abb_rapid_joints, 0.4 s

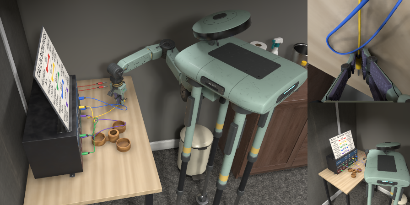R joints 27 100 -91 117 -84 93 -15, 609 192 21, 5 -15 -99, 97 25 1, 13. Torso joints 611. Base. Camera -558 1023 1154, 57 -54 -62, -67 -74 3
MoveAbsJ [27.1,99.8,-90.9,116.7,-84.3,93.4,-14.9], vmax, fine, tool0;
g_MoveTo 12.9;
Set_torso [611.3];
Set_base [0.0,0.0,0.0];

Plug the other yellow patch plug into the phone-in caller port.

MoveAbsJ [26.8,100.7,-89.6,116.4,-82.6,94.4,-15.0], vmax, fine, tool0;
g_MoveTo 0.0;
